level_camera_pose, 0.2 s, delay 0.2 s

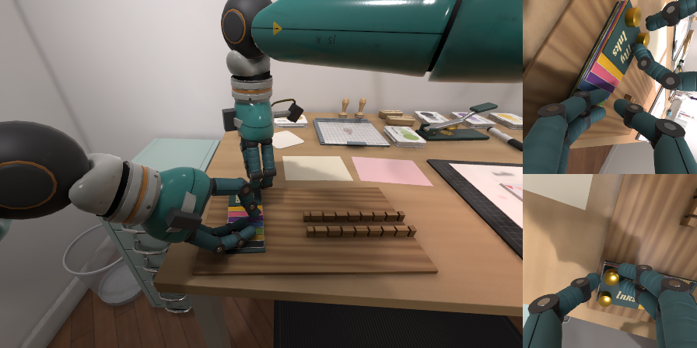R -13 239 332, 0 100 0, 34 0 -94, 21, tips 0 -20 146, 12 18 146, -12 19 147. L -22 243 230, 65 64 40, 49 -76 43, 8, tips 0 13 145, 12 -12 147, -12 -12 147. Base. Head -1 35. Camera 286, 0 57 82, 100 0 0
R497560333500600500534500406021t500500500i500500500m500500500 L495561307565564540549424543008t500500500i500500500m500500500 B500500500 E500500

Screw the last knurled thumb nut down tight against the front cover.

R496559333500600500596500473021 L495561307565564540549424543011i500494501m500499500
